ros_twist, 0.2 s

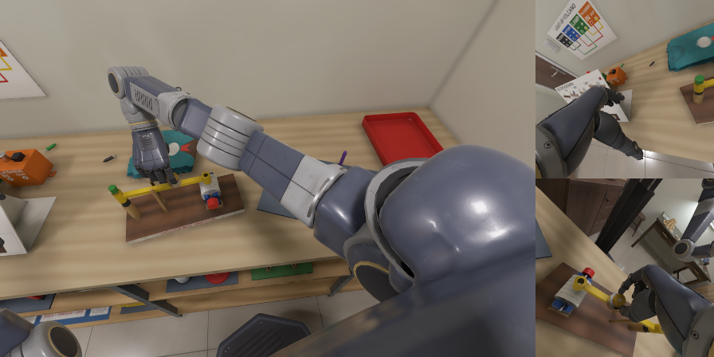R 554 -50 172, 2 1 -100, -95 30 -2, 8, tips 5 30 124, 22 61 125, 6 44 70, -10 40 63, -22 40 56. L 572 266 259, 0 0 -100, -100 0 0, 96, tips 15 12 123, 21 -106 124, 4 -106 125, -13 -107 122, -28 -104 102. Base. Camera 96 -41 675, 49 -34 -80, -57 -82 0

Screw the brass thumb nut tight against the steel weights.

right_twist: {linear: {x: 0.000, y: 0.000, z: 0.000}, angular: {x: 0.00, y: 0.00, z: 0.00}}
right_gripper: {position: 0.000}
right_thumb: {thumb_x: 0.011, thumb_y: 0.000, thumb_z: -0.001}
right_index: {index_x: -0.016, index_y: 0.002, index_z: 0.004}
right_middle: {middle_x: 0.000, middle_y: 0.000, middle_z: 0.000}
right_ring: {ring_x: 0.000, ring_y: 0.000, ring_z: 0.000}
right_little: {little_x: 0.000, little_y: 0.000, little_z: 0.000}
left_twist: {linear: {x: 0.000, y: 0.000, z: 0.000}, angular: {x: 0.00, y: 0.00, z: 0.00}}
left_gripper: {position: 0.096}
left_thumb: {thumb_x: 0.000, thumb_y: 0.000, thumb_z: 0.000}
left_index: {index_x: 0.000, index_y: 0.000, index_z: 0.000}
left_middle: {middle_x: 0.000, middle_y: 0.000, middle_z: 0.000}
left_ring: {ring_x: 0.000, ring_y: 0.000, ring_z: 0.000}
left_little: {little_x: 0.000, little_y: 0.000, little_z: 0.000}
cmd_vel: {linear: {x: 0.000, y: 0.000}, angular: {z: 0.00}}
